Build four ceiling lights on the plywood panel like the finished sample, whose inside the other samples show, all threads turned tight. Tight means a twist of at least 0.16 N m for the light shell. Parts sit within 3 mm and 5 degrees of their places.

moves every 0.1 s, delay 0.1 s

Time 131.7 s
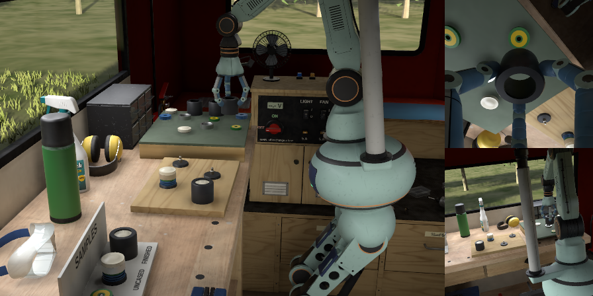C519 R506611687500600500515500401052t500467646i530518646m471517647e576500668

R484496465500482500500
R484497465499481500500
R484498464499481500500
R484499464499482500500
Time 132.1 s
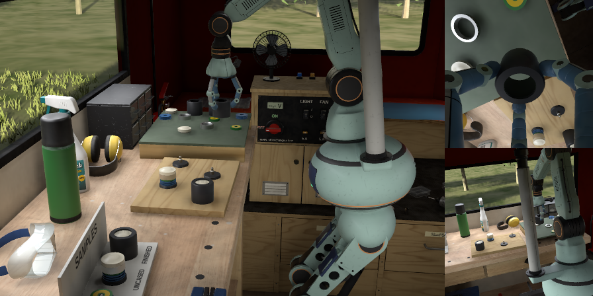C519 R499609672501600501542501409052t500467646i530518646m471517647e572500667

R484499464499482500500i484492495m515489494
R484499465499481500500
R484500465499482501500
R483500464499482501500
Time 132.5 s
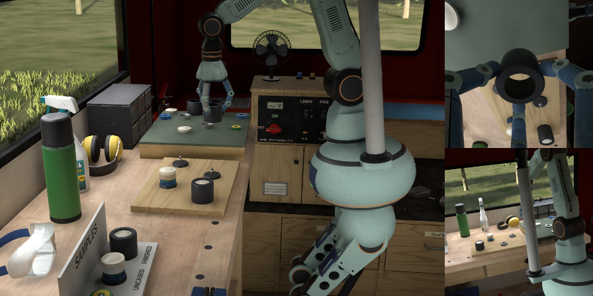C519 R492609656501600501566500425052t500467646i530518646m471517647e566502664

R484500464499481500500
R484501465499481500500
R484501465499482500500
R484501464499482500500
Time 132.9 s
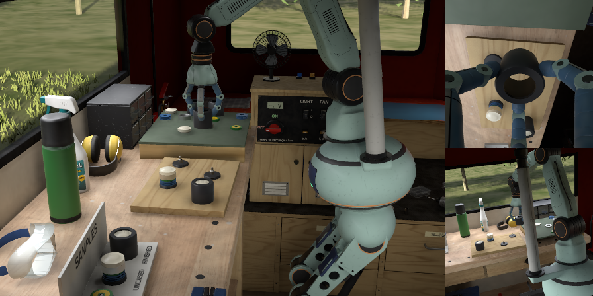C519 R484609641500600501584500446052t500467646i530518646m470517647e558505660

R484501464499482500500
R484502465500482500500
R484502465500482501500
R484503464499481501500
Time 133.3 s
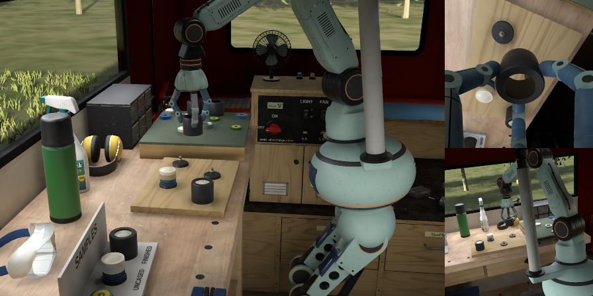C519 R478609627501600500595499468052t500467646i530518646m470517647e550510653

R484504464499481500500
R484505465499482500500i485490495m516490494
R484506465499482500500
R484509465500482500500
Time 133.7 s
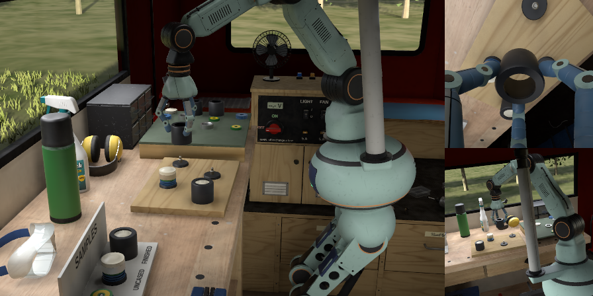C519 R470611610501600500600499500052t500467646i530518646m470517647e542517645

R485511466500483501500
R488514473499486501500
R492516482499490500500
R496514491
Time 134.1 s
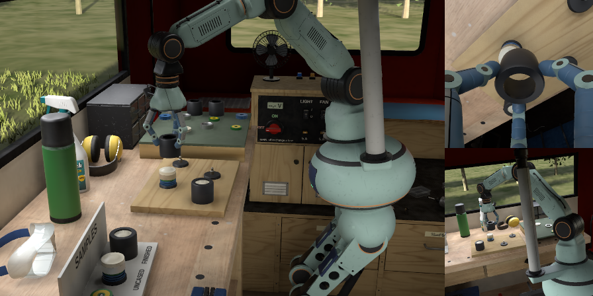C519 R463616595500600501597499525052t500467646i530517646m471517647e535526636

R499510497
R500505500
hold
hold
